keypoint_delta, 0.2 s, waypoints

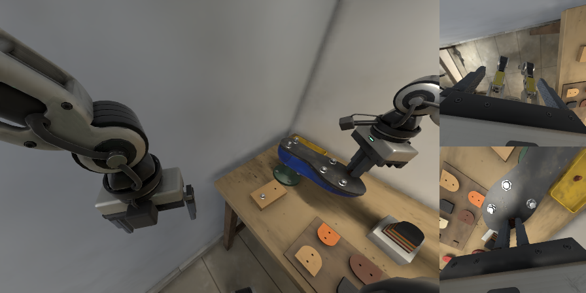R 368 326 266, 0 100 0, 10 0 99, 13. L -115 310 128, 0 100 0, 98 0 21, 110. Base. Camera 492, 0 67 74, 100 0 0

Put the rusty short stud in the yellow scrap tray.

R499500500511500514488500486 L500500500 B500500500
